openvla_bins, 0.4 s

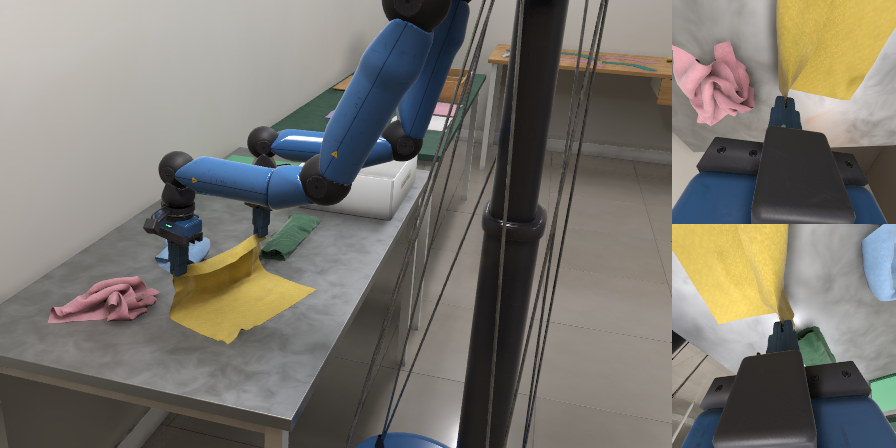R -182 17 1751, -7 91 41, -82 -29 50, 2. L -335 95 1546, -8 91 40, 82 29 -50, 2. Base. Camera 1612, 4 -92 -38

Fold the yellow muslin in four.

151 144 120 126 130 125 0 149 145 120 125 130 124 13 128 128 128
